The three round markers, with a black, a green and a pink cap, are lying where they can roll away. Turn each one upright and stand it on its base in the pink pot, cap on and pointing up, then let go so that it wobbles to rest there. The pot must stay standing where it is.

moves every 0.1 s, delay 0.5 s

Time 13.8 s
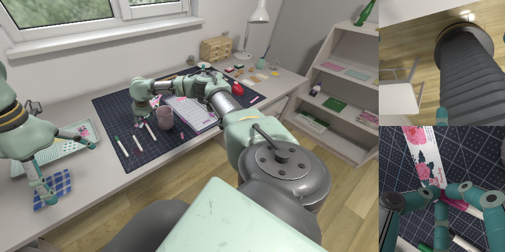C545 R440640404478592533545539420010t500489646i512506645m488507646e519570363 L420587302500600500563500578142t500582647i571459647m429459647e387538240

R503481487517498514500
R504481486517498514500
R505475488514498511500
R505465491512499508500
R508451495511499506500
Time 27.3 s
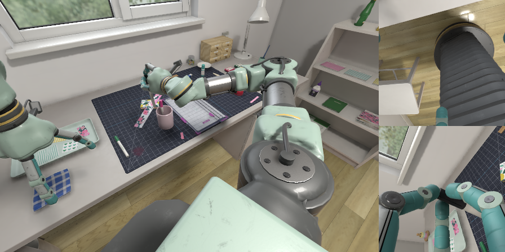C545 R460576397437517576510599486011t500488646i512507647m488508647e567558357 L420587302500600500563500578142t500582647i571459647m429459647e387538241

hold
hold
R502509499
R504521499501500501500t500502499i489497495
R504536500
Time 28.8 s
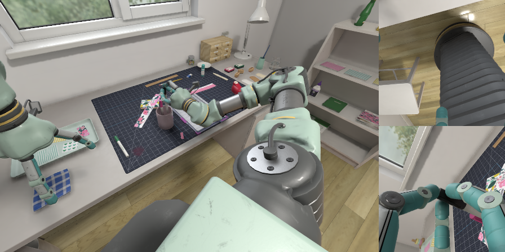C545 R474600405435501576500600499011t500488646i512507647m488508647e572564354 L420587302500600500563500578142t500582647i571459647m429459647e387538240

hold
hold
hold
Rt500502499i492498496m508498496
Rt500501500i497499499m503499499
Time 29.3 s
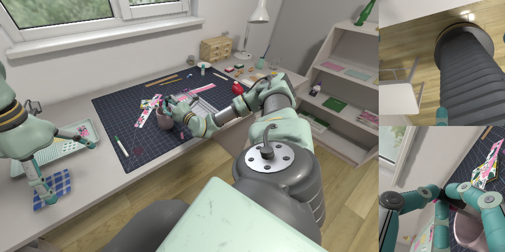C545 R474615405435501576500600499011t500488646i512507647m488508647e566570356 L420587302500600500563500578142t500582647i571459647m429459647e387538240

Rt500499500i501501500m499501500
Rt500498500i502502500m498502500
Rt500497500i503502500m497502500
Rt500496500i503503500m497503500
Rt500494500i505503500m496503500
hold
Ri502502500
hold
R500496499
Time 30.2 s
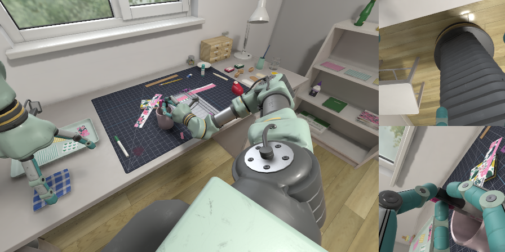C545 R474616405435501576500600499016t500485647i514507647m485508647e566570356 L420587302500600500563500578142t500582647i571459647m429459647e387538241

R500487499
R499476499498501498500
R497467498493501494500
R494465496487501489500
R489468494484500487500
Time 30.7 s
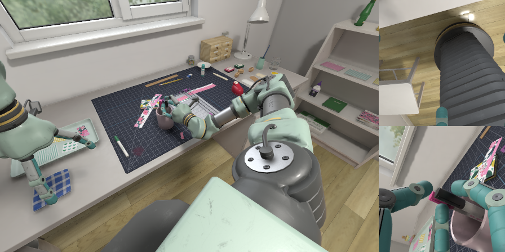C545 R474616405435501576500600499027t500479647i519511647m481511647e566570356 L420587302500600500563500578142t500582647i571459647m429459647e387538240

R484475491482499485500
R477481489482499485500
R471486486482499485500
R464491483482500485500
R459495481481500484500e451487520
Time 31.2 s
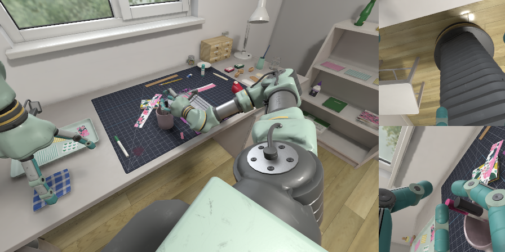C545 R473608405437510577506599492027t500479647i519511647m481511647e570565355 L420587302500600500563500578142t500582647i571459647m429459647e387538240

R455498479481500484500i500500499
R451501477482500484500
R448504476483500485500
R446508476483500485500
R446511476483500486500
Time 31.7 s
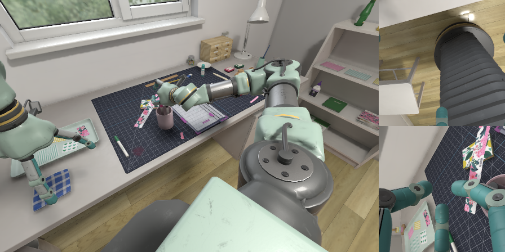C545 R463601401442543569526590467027t500479647i519511647m481511647e566559358 L420587302500600500563500578142t500582647i571459647m429459647e387538240

R446515476483501486500
R447519476483501486500
R449523477484501486500
R452528479484500486500
R457535481484500487500
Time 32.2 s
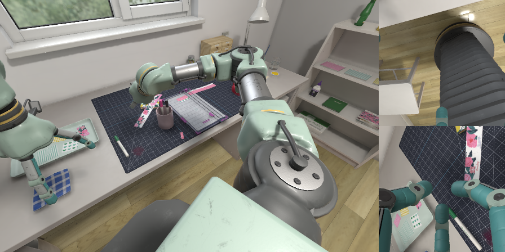C545 R442603392455571554545570445027t500479647i518511646m481511647e539552365 L420586302500600500563500578142t500582647i571459647m429459647e387538240

R463542484484500487500
R471547488484500487500
R482544492487500489500
R491535495490501492500
R497521497495501495500
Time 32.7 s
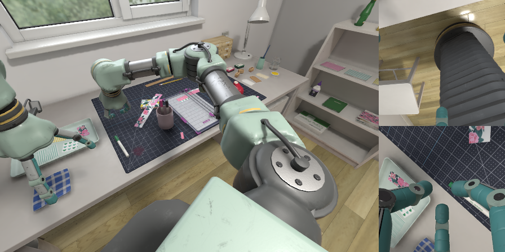C545 R420613382473590534557543430027t500479647i518511646m481511647e506550362 L420586302500600500563500578142t500582647i571459647m429459647e388538241

hold
hold
R502498499
hold
R502499500
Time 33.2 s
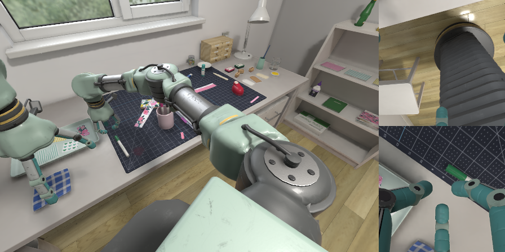C545 R409632377490599513562516423027t500479647i518511646m481511647e483561351 L421586302500600500563500578142t500582647i571459647m429459647e388538241

R504504503499500500500
R507512506
R508521507
R507527505
R504528502
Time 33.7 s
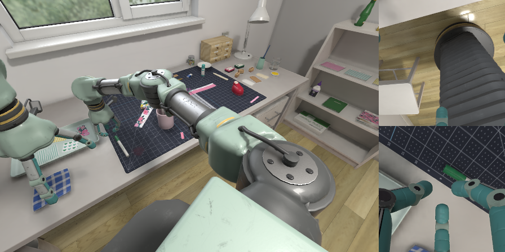C545 R408634377492599511562513423027t500479647i518511646m481511647e480563350 L421586302500600500563500578142t500582647i571459647m429459647e388538241

R502523499
R501516498
R501509498
R501504498
hold
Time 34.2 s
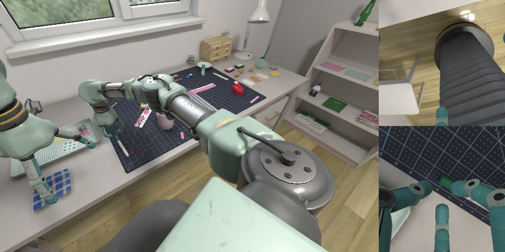C545 R410641380492599510562512423027t500479647i518511646m481511647e480567349 L421586302500600500563500578142t500582647i571459647m429459647e388538241

Rm500499500
hold
hold
Rt500506500i496498501m505497500
R502499499500500500500
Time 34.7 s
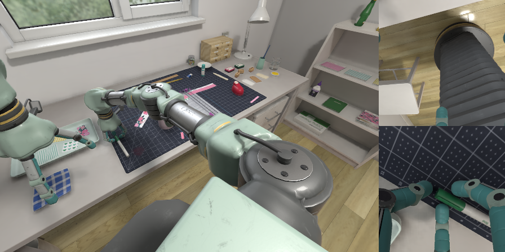C545 R411648380492599510562512423027t500479647i518511646m482511647e479572347 L421586302500600500563500578142t500582647i571459647m429459647e388538241

Rt500506500i496497500m505497500
Rt500506500i495496500m505497500
Rt500506500i495496500m505497500
Rt500502499i498498499m503498499
R501500498t500504497i494496496m507496496
Rt500505496i492496495m508495495
Rm507496496
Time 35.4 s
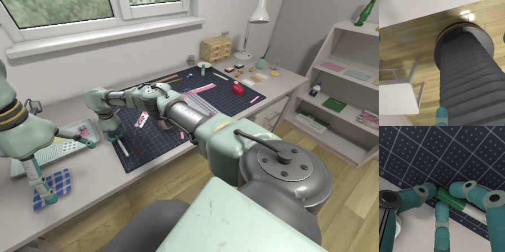C545 R411648380492599510562512423017t500485647i515510647m486508647e478572347 L421586302500600500563500578142t500582647i571459647m429459647e388538241

hold
Ri493497497
hold
hold
R501493498504500503500e505493506
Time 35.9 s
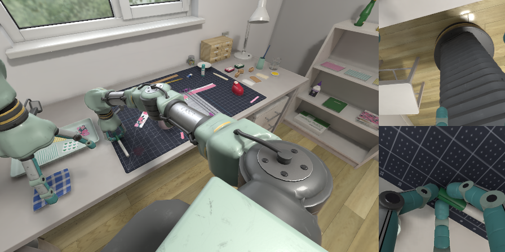C545 R411649380492599509562512423012t500487646i513507646m488506647e478572347 L421586302500600500563500578142t500582647i571459647m429459647e388538241

R501487498507500506500
R502480498512499510500
R503477496514499513500
R503475494516499514500
R504474493516499515500
R504475491516499515500
R505476490516498515500
R506477489516498515500
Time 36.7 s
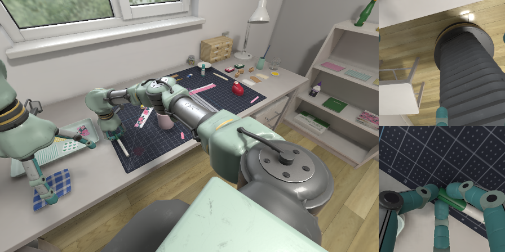C545 R411646380487598516562521424012t500487646i513507646m488506647e484569351 L421587302500600500563500578142t500582647i571459647m429459647e388538241

R507478489517498515500
R508479488516498515500
R508481487516498515500
R509482486516497515500
R510482486516497515500
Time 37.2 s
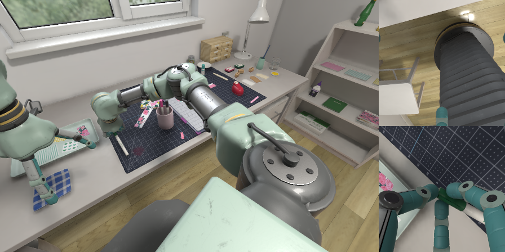C545 R411636379466586538555551434012t500487646i513507646m488506647e499563359 L421587302500600500563500578142t500582647i571459647m429459647e388538241

R512476489514498513500e518508503
R515468495511498511500e520499504
R521458502510498509500t500504498i492498496m507498496e527489506
R529452509510498509500
R537450514510499509500
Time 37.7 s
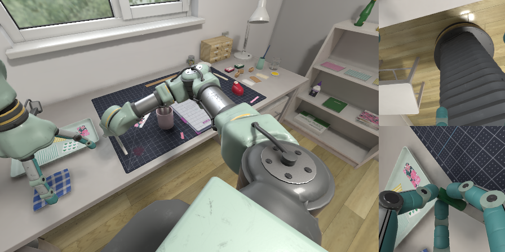C545 R414627374448565555543576451012t500487646i513507646m488506647e509566362 L421587302500600500563500578142t500582647i571459647m429459647e388538241

R541451518509499509500
R543453521508499508500
R544455523508498508500
R546458524508498507500
R548460525509499508500
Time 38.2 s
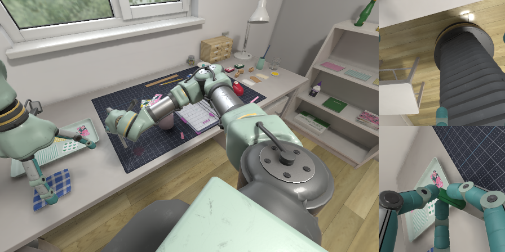C545 R421612374437545563530589467012t500488646i513508646m488507646e520565364 L421587302500600500563500578142t500582647i571459647m429459647e388538241

R549463526509499508500
R550465527509499508500
R552469528509498508500
R552473528509498508500
R546482524508499508500
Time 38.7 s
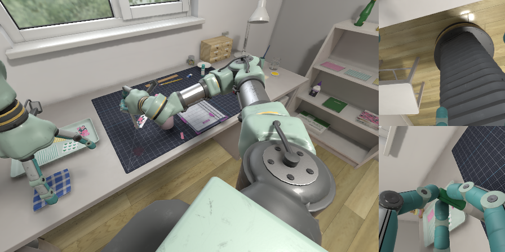C545 R439592383431528566519596479012t500488646i513508646m488507646e546559364 L420587302500600500563500578142t500582647i571459647m429459647e388538241

R536488518507499507500
R521494510t500503499i493496496m509498496
hold
R502498500501500501500
hold
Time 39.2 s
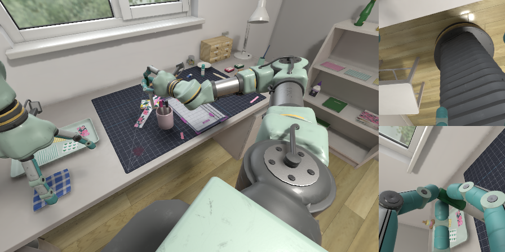C545 R461578395427511567508599492012t500488646i513508646m488507646e573556354 L420587302500600500563500578142t500582647i571459647m429459647e387538240

hold
hold
R500505497501504501500i492498496m508496496
R500512497502509501500
R499521496503514502500
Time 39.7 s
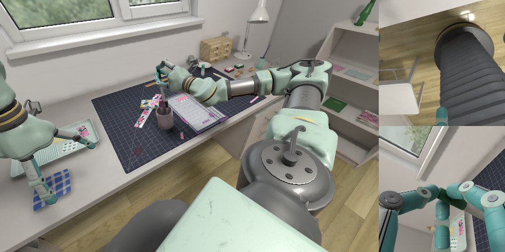C545 R470575401426502567502600498012t500488646i513508646m488508646e581556349 L420587302500600500563500578142t500582647i571459647m429459647e387538240

R499527496504517503500
R500535495503516503500e460514520
R500541495503513503500e461519517
R501544496502509502500e467519513
R502547496e472521509
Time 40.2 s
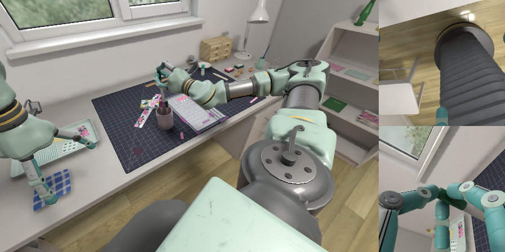C545 R470577400429501570501600499012t500488646i513508646m488507646e580556350 L420587302500600500563500578142t500582647i571459647m429459647e387538241

R502548497e478521506
R502547498
R501541498
R501532498
R500522498
